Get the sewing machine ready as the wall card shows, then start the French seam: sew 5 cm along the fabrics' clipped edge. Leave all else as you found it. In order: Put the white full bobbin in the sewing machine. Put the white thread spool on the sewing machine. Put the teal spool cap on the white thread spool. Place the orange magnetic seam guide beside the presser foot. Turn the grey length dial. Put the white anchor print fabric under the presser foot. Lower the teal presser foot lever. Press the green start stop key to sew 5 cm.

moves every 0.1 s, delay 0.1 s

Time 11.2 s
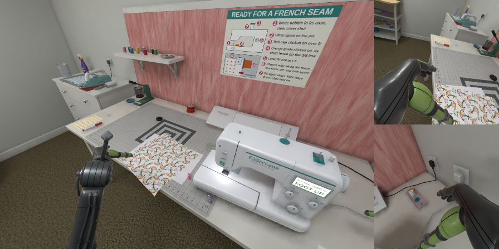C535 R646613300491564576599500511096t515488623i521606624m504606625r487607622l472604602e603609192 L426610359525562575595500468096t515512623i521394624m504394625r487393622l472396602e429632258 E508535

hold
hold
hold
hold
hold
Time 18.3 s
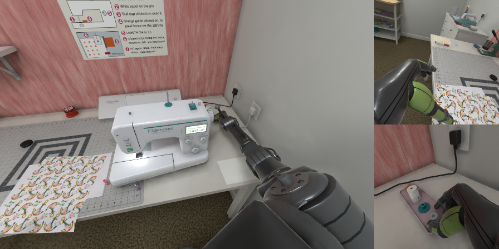C542 R544653437449568553566492575016t516525625i515569625m506543575r490540567l479540559e564606320 L356607273466562571590500543096t515512623i521394624m504394625r487393622l472396602e429630203 E465542

R500506498
Rt496500500
R499505499t495499500
Rt494499500
Rt493498500
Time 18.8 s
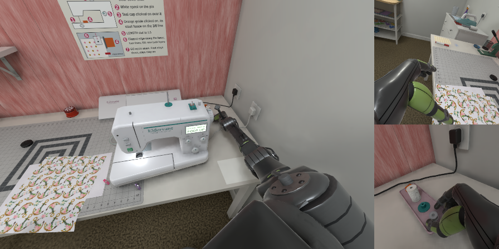C541 R543653438449568553566492575014t519527624i515569625m506543575r490540567l479540559e563606321 L356607273466562571590500543096t515512623i521394624m504394625r487393622l472396602e429630203 E465542

R500504498t492498500
R500500499
R500496499t491497500
R500496497
R500499495t494497500
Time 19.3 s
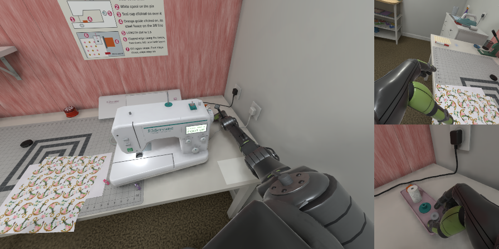C542 R543652438449568553566492574015t514526624i515569625m506543575r490540567l479540559e563606321 L356607273466562571590500543096t515512623i521394624m504394625r487393622l472396602e429630203 E465542

R499501496500500500500
R499502497t496497500
Rt497497500
hold
R500502498t497496500
Rt498496500
hold
R500498499t498496501
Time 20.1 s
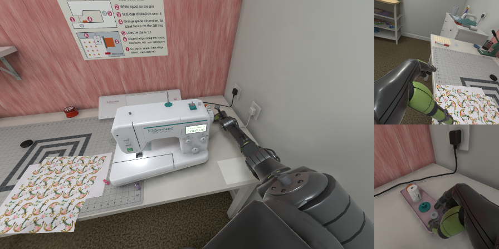C542 R543652437449568553566492574015t514526624i515569625m506543575r490540567l479540559e564607320 L356607273466562571590500543096t515512623i521394624m504394625r487393622l472396602e429630203 E465542

R499495499
R500496498
R501497497t501500500
R501499497t502502500
R500500498t502503500
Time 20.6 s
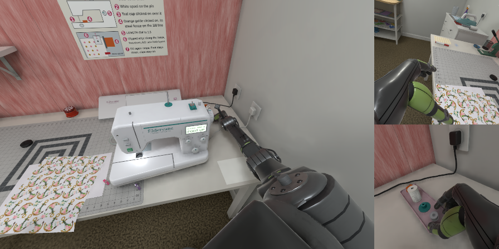C542 R543652436449568552566492574018t513523625i515569625m506543575r490540567l479540559e565607319 L356607273466562571590500543096t515512623i521394624m504394625r487393622l472396602e429630203 E465542

Rt502502500
hold
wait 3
R500498498
hold
hold
